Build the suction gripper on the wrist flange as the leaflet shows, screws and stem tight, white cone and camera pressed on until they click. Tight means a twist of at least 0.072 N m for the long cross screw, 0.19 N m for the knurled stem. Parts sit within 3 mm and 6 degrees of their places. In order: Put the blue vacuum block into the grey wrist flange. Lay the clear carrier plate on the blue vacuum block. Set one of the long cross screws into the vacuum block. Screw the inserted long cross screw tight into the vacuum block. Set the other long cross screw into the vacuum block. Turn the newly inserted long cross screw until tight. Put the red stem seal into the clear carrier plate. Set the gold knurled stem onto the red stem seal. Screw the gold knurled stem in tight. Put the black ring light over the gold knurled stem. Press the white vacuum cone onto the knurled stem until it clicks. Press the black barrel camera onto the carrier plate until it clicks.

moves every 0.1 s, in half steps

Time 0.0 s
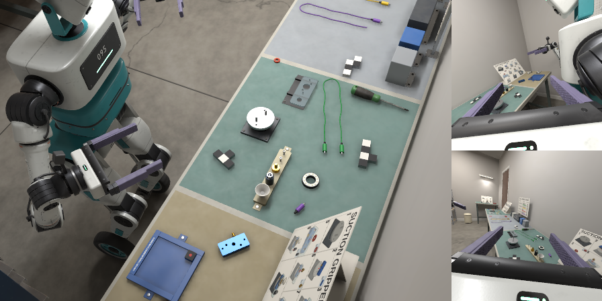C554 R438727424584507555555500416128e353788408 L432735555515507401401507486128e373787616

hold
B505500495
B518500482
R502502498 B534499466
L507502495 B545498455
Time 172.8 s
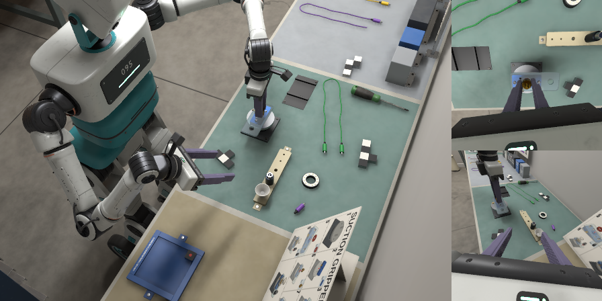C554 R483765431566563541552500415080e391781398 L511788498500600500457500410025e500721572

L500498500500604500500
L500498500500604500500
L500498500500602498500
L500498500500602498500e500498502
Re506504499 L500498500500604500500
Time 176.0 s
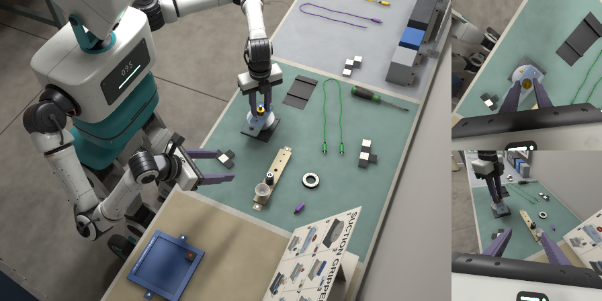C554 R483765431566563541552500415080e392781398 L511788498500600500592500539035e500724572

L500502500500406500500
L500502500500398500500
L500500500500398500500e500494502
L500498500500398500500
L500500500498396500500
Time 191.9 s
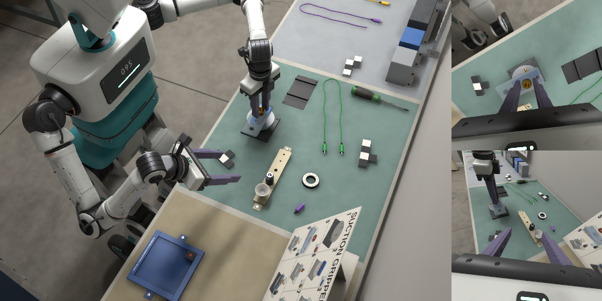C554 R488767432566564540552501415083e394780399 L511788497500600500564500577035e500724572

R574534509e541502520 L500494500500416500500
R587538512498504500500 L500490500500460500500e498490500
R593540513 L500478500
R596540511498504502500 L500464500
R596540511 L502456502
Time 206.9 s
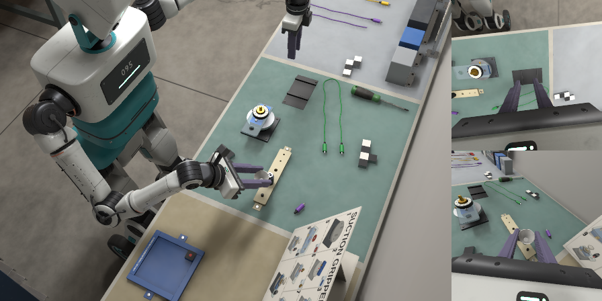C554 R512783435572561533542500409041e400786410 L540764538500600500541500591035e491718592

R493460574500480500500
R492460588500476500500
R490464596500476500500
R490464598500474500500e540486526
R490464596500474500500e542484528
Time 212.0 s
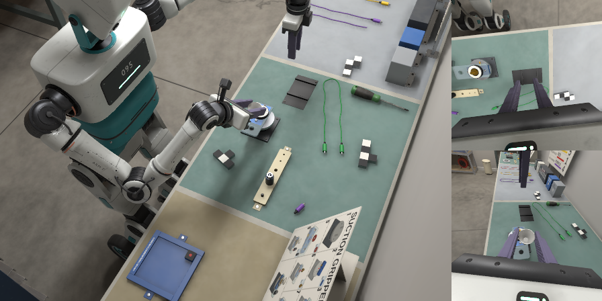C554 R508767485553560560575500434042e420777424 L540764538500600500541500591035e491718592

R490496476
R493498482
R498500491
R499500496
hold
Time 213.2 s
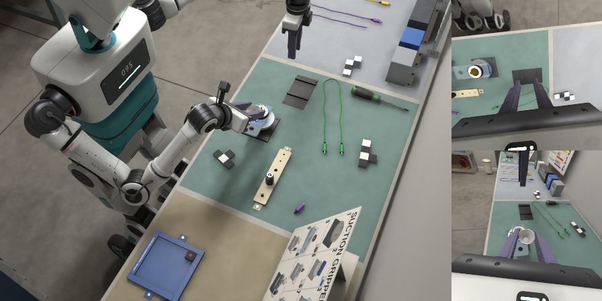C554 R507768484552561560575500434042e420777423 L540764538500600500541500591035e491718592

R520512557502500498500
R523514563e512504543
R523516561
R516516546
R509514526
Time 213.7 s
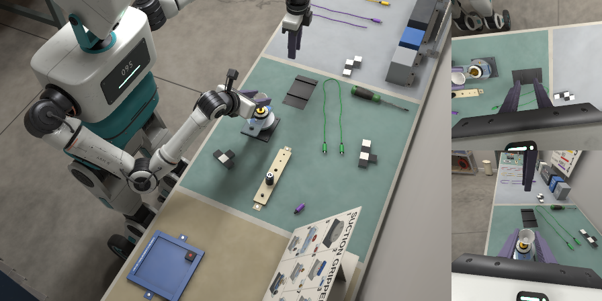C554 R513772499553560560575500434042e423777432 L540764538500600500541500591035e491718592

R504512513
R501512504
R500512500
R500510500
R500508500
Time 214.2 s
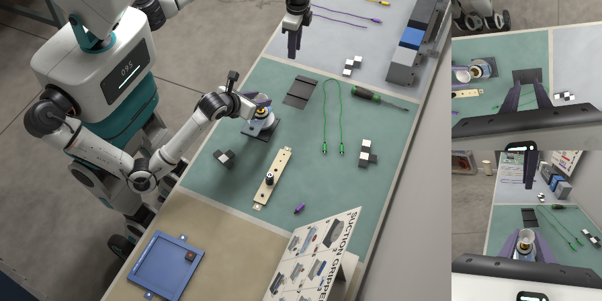C554 R513774500553559560575500434042e422778433 L540764538500600500541500591035e491718592

hold
R500506500500500500500
hold
R502506500
hold
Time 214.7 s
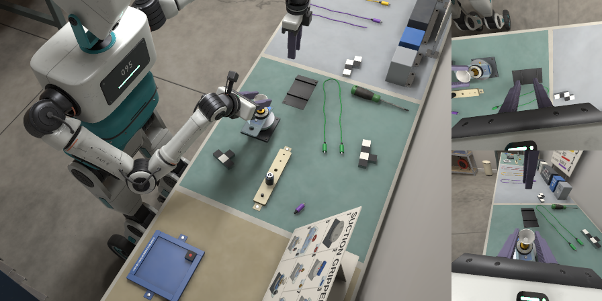C554 R513775500553559561575500434042e422778433 L540764538500600500541500591035e491718592

hold
R502502500
R502496500
R500488500
R500478498
R498476491
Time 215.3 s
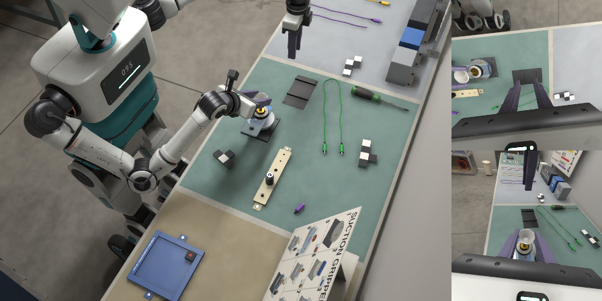C554 R513772500553559560575500434042e423777433 L540764538500600500541500591035e491718592

R494480487
R492488478
R491492472
R489494470e494504489
R487494469
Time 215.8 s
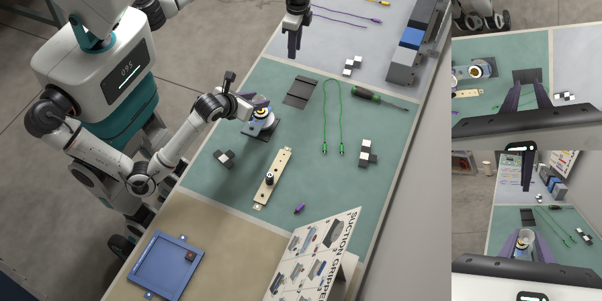C554 R511769493553559560575500434042e423777429 L540764538500600500541500591035e491718592

R487494469500500502500
R489496470
R489496470
R490496468498500500500
R489496472
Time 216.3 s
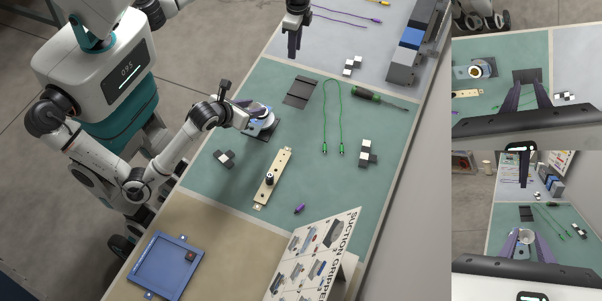C554 R508767485553560560575500434042e420777424 L540764538500600500541500591035e491718592

R492496476
R495498485500500502500
R496498491
hold
R500500498
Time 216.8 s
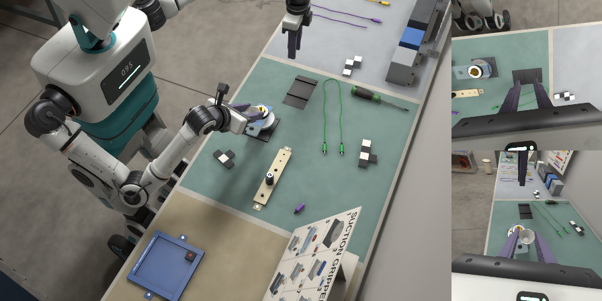C554 R506767481552561560575500434042e419777421 L540764538500600500541500591035e491718592

hold
hold
hold
R504502511
R508506524500500498500
R515510541e509506530
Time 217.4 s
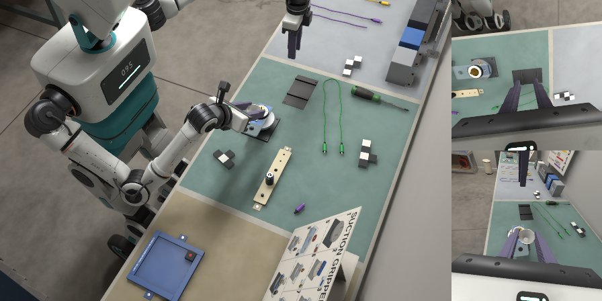C554 R508768484553560560575500434042e420777422 L540764538500600500541500591035e491718592

R520512557502500498500
R523516563502500498500
R523516561
R516516546
R509514528500500498500
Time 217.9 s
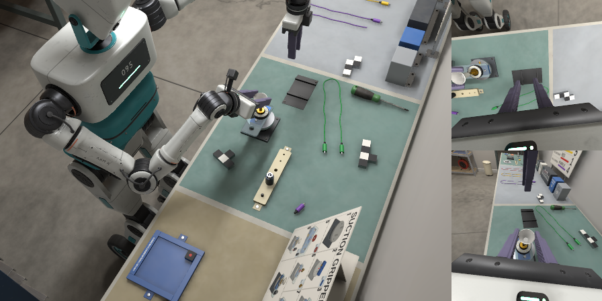C554 R513772499553559560575500434042e423777432 L540764539500600500541500591035e491718592

R506512511
R502512502
R500512500
R500510500
R500508500
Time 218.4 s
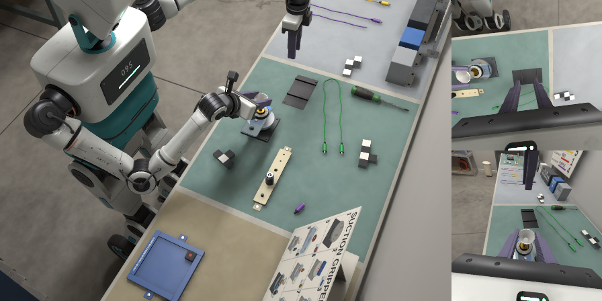C554 R513774500554559561575499434042e422778433 L540764538500600500541500591035e491718592

R500510500
hold
hold
hold
R500504500
R500500500
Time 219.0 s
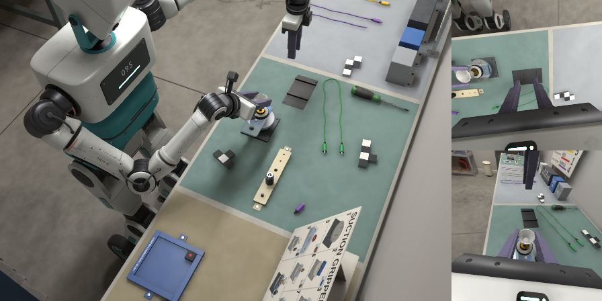C554 R513775500553559561575499434042e422778432 L540764538500600500541500591035e491718592

R502490498e503498507
R500478498
R497478493
R495480485
R492486476
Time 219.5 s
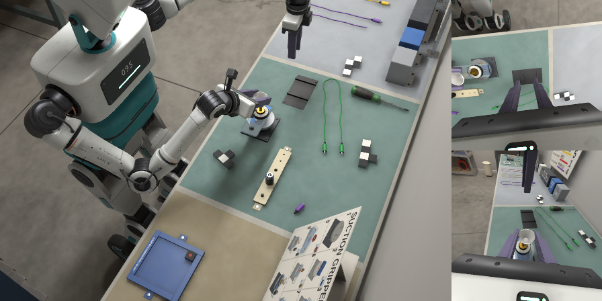C554 R512770498553559561575500434042e423777432 L540764538500600500541500591035e491718592

R489490474
R487494469500500502500
R489496470
R489494470
R487496469498500502500
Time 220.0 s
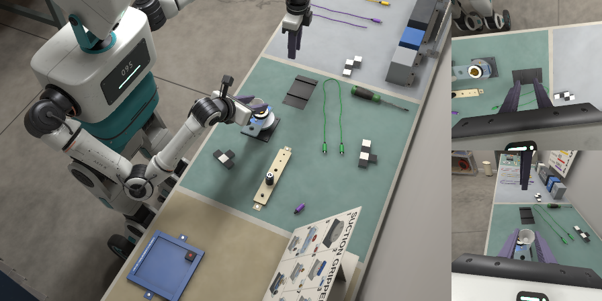C554 R509768489553560560575500434042e422777427 L540764538500600500541500591035e491718592

R487496469
R489494470
R491496472e494502491
R492496476
R493498484
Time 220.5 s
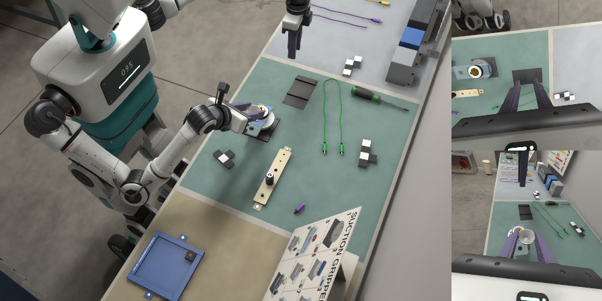C554 R507767481553560560575500434042e419777423 L540764538500600500541500591035e491718592

R496500491
R499500496
R500500498
hold
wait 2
R504502509
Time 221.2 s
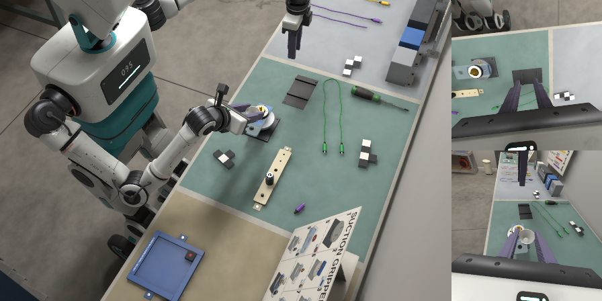C554 R506767481553560560575500434042e419777422 L540764538500600500541500591035e491718592

R508506522
R515510541
R520512557502500498500
R523514563
R522516559503500496500e509506540
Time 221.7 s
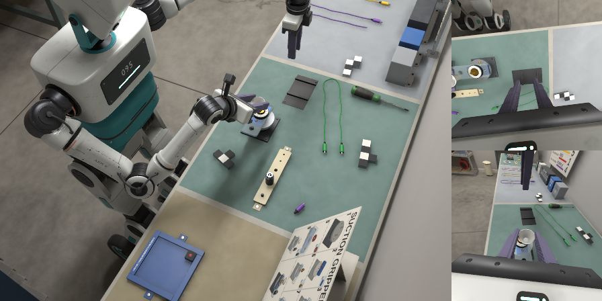C554 R511770495553559561575500434042e422777428 L540764538500600500541500591035e491718592

R514514543
R507514526
R504514511
R501514504
R500512500
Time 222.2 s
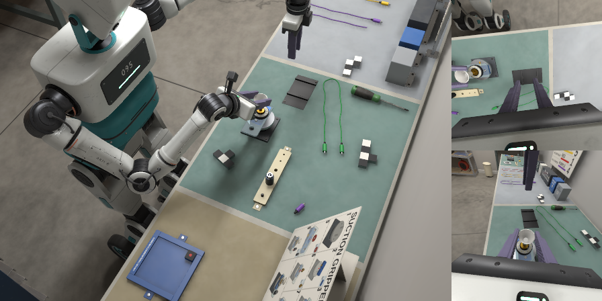C554 R513774500553558561575500434042e422779433 L540764538500600500541500591035e491718592

R500510500
R500506500
R500504500
hold
hold
hold
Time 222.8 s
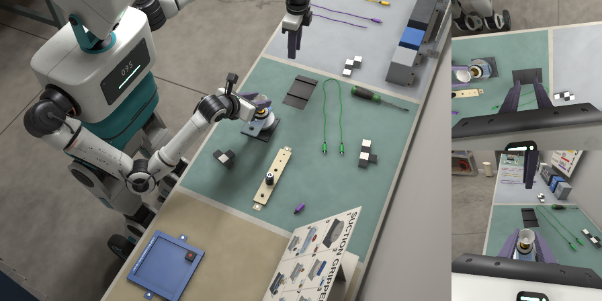C554 R513775500553558561575500434042e421779433 L540764538500600500541500591035e491718592

R500504498
R500508498
R502514500
R502518500
R502518500
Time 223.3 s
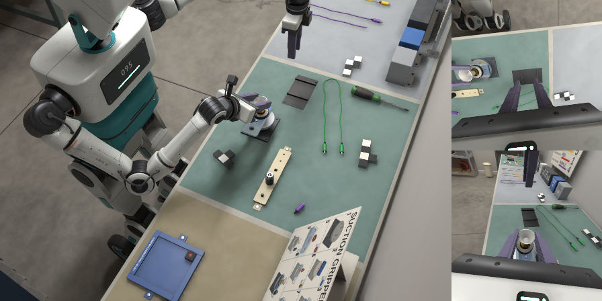C554 R513777500554557562575500434042e420780433 L540763538500600500541500591035e491718592

R504526501
R504530501
R502532500
R502532500
hold
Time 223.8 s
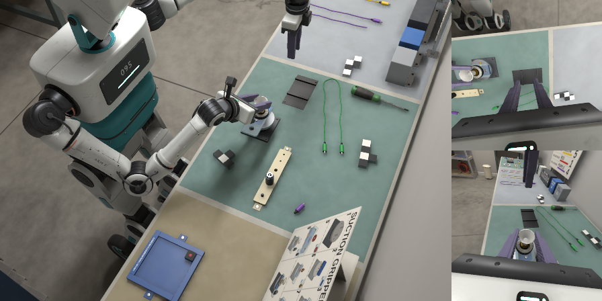C554 R513777500555556562575499434041e419781433 L539763538501600500541500591035e491718592

hold
R502524500
R500518500
R500508498
R498498498
R498492498
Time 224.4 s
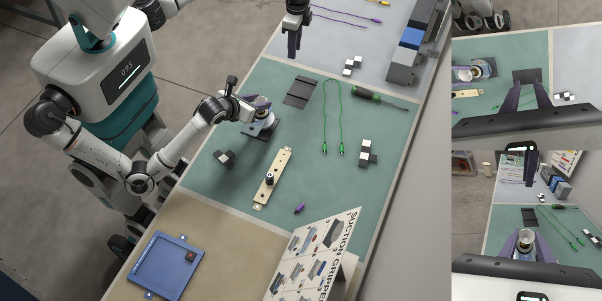C554 R513777500554558561575499434041e420780432 L540764539500600500541500591035e491718592

R500490498
R500488498
hold
hold
R500488498502500500515
hold
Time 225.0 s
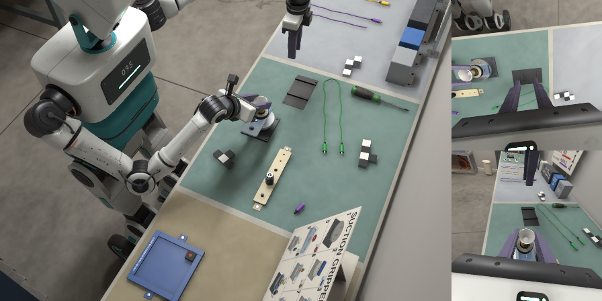C554 R513777500553559561575499434041e421780432 L540764538500600500541500591035e491718592

hold
R498492500502500500500
hold
hold
R500498500
R500492500e503500507
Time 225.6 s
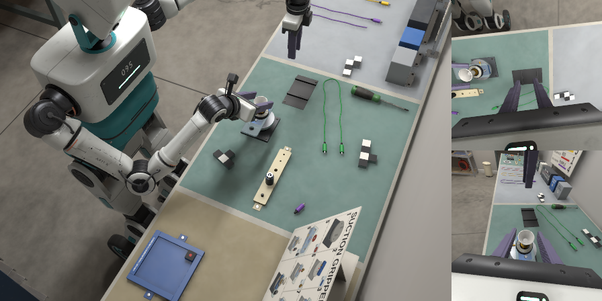C554 R513775500553558561575500434056e421779432 L540764538500600500541500591035e491718592

R500478500
R498466498
R498462487500502500500
R499470471500506500500
R497486449500510500500
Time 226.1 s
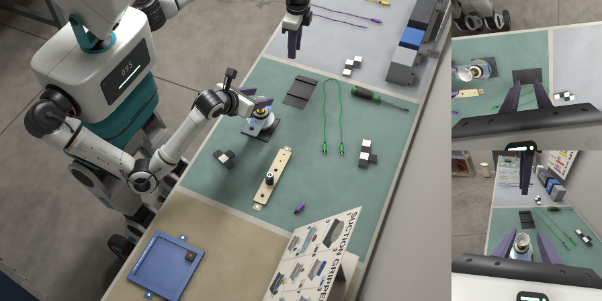C554 R513767495555558559573500432056e424776431 L540764538500600500541500591035e491718592

R496506422500514502500
R495520406500516502500e466520463
R494528399498516502500e460524464
R495532395498518502500e456522461
R493532393500518502500e456520461
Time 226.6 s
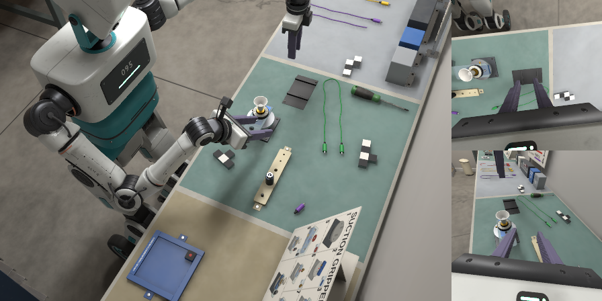C554 R511774467563560549561500421056e414781421 L540764538500600500541500591035e491718592

R493532395500518502500
R494532397498520502500
R495528404498518502500
R495526416498514502500
R497524436500512500500
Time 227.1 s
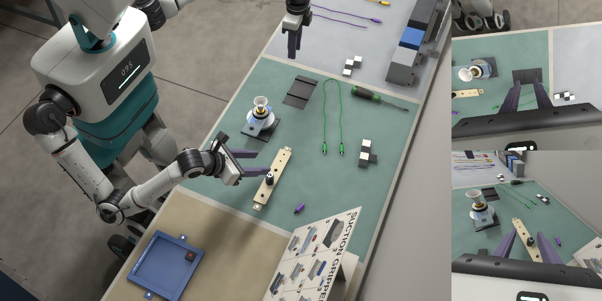C554 R510782441569561538548500412056e403784411 L540764538500600500541500591035e491718592

R501518462500508500500e486508497
R502514480
R503510494
R502504498
hold
hold
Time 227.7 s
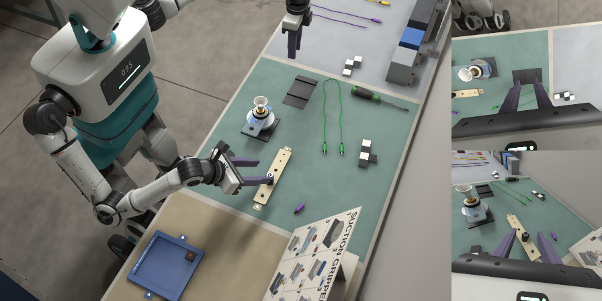C554 R510784437570561536546500411056e401786410 L540764538500600500541500591035e491718592

R500500500500502500500
hold
hold
hold
R504504503500500500486
R506510503
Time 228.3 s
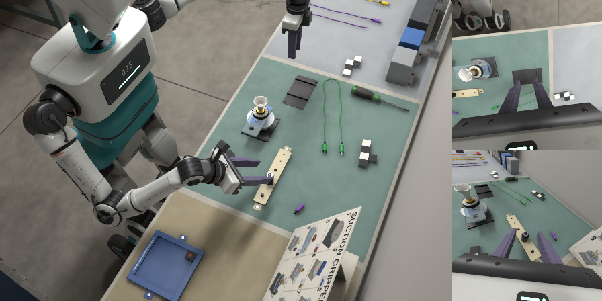C554 R511785438571561536545500411056e401786411 L540764538500600500541500591035e491718592

R508518503
R511526506
R513530506
R515532507
R515534507
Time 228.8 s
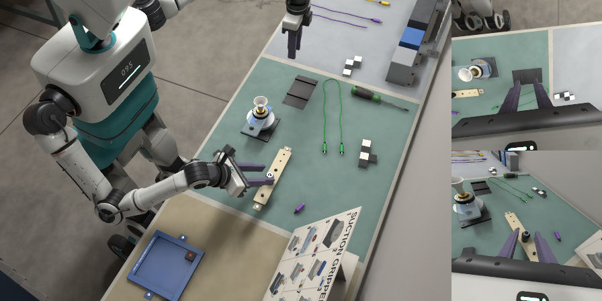C554 R514793440570561536545500411042e401787413 L540764538500600500541500591035e491718592

R513532506
R513530506
R511526506
R509520504
R506516503
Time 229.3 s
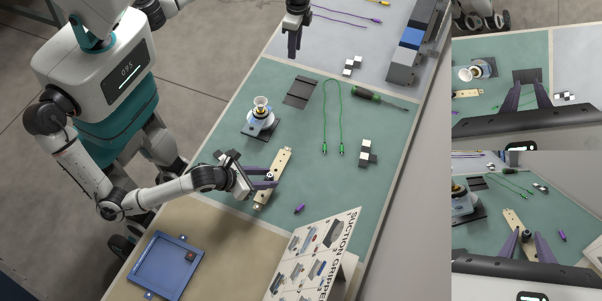C554 R518800441571561536545500411042e401788415 L540764538500600500541500591035e491718592

R504510503
R502506500
hold
hold
hold
R500500500500498500460
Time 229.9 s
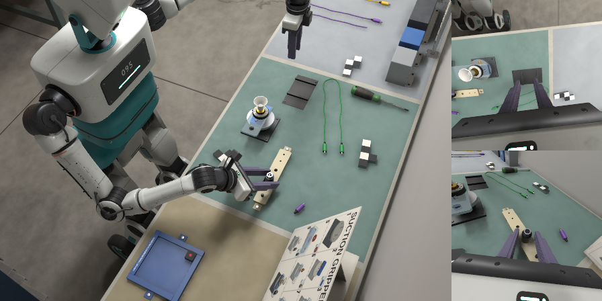C554 R518801441571561536545500411042e401789416 L540764538500600500541500591035e491718592

R500500500500498500460
R500500500500500500460
hold
R500500500500500500464
hold
R500498500
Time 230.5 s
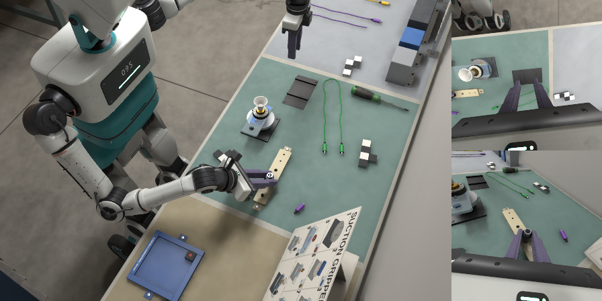C554 R518801441570561536546500411024e401788415 L540764538500600500541500591035e491718592

R500492500
R500478500e508496503
R500466500
R501456506
R499450516500496500500
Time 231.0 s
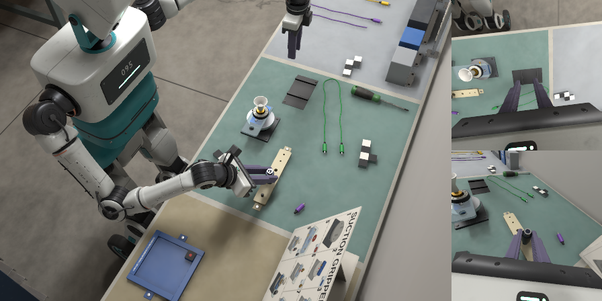C554 R518794442570561536546500411024e403787415 L540764538500600500541500591035e491718592

R497454536500490500500
R497458558500484500500
R496466577500480500500
R494470590500476500500e534488525
R494474590500476500500e533490529
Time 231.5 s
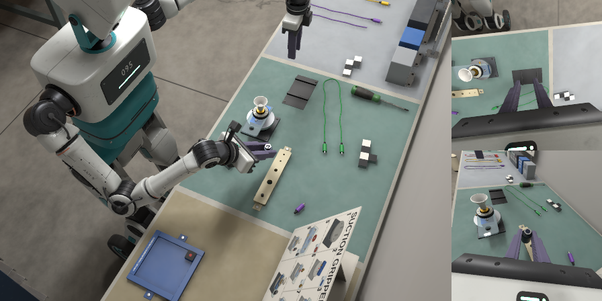C554 R517783459564561547559500419024e411783418 L540764538500600500541500591035e491718592

R496480579500478500500
R495488558502484500500
R495496536502490500500
R499502518
R501504508500498500500
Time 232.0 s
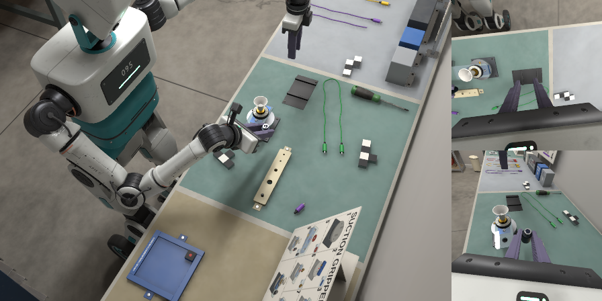C554 R516781473557561555569500428024e416781422 L540764538500600500541500591035e491718592

hold
hold
hold
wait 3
R493500507
R483502517
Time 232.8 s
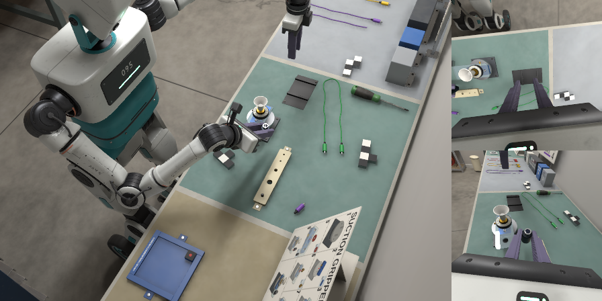C554 R515781474557561555569500428024e416781422 L540764538500600500541500591035e491718592

R470502531
R460502539
R462504540e481522517
R472508531
R482512519500498500500
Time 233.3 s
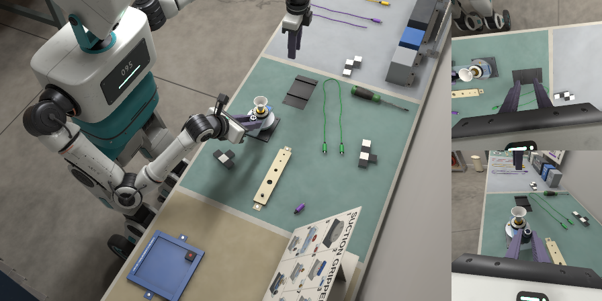C554 R506782483557561555569500428024e411786425 L540764538500600500541500591035e491718592

R492514509
R498512502
R500510500
R500508500
R500506498
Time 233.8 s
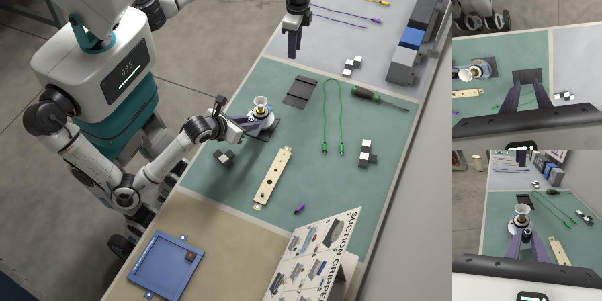C554 R505785484557561555570500428024e409787426 L540764538500600500541500591035e491718592

R500504500
hold
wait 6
R500502502
R500504502
R500510502
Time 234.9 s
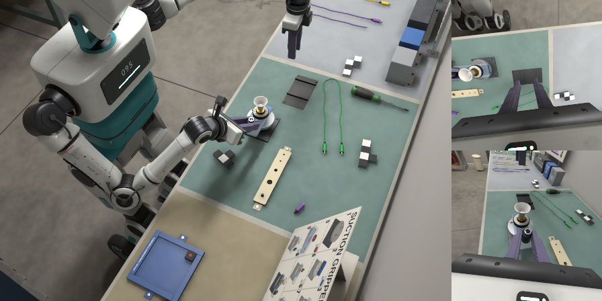C554 R505786484557561555570500428024e409788426 L540764538500600500541500591035e491718592

R502514502
R501516504
R501520504
R503524505500500502500
R503526505
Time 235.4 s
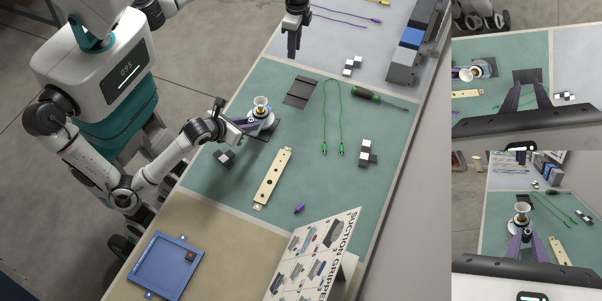C554 R505786484558560555570499428024e408788425 L539763538501600500541500591035e491718592

hold
hold
R503520505
R501514504
R500506502
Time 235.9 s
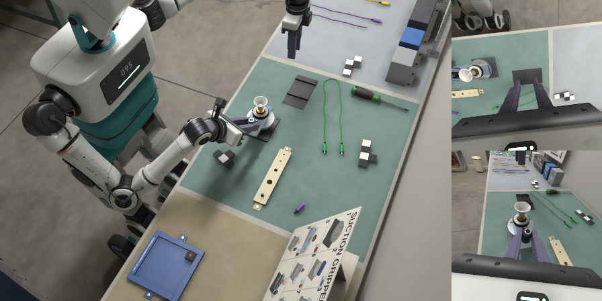C554 R505786484558560555570500428024e408788425 L540764538500600500541500591035e491718592

R500498502
R500494502
R500492502
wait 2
R500492502500500500540
R500492502500500500540
R500492502500500498540
